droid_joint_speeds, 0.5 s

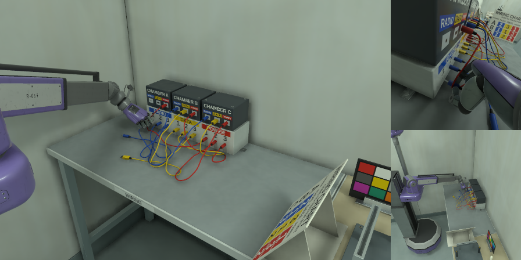R joints -37 71 297 -45 -76 140, 752 343 783, 41 6 -91, 14 -99 0, 0, tips 17 36 104, 19 58 104, 7 33 73, -8 29 66, -17 31 59. Torso joints 714. Base. Camera 7 -732 1423, 62 64 -46, 71 -70 -2

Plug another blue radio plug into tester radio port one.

[0.00, 0.01, 0.002, 0.00, 0.01, -0.02, 1.00, 0.000, 0.000, 0.000, 0.000, 0.000, 0.000, 0.000, 0.000, 0.000, 0.000, 0.000, 0.000, 0.000, 0.000, 0.000, 0.000, 0.000, 0.000, 0.000]
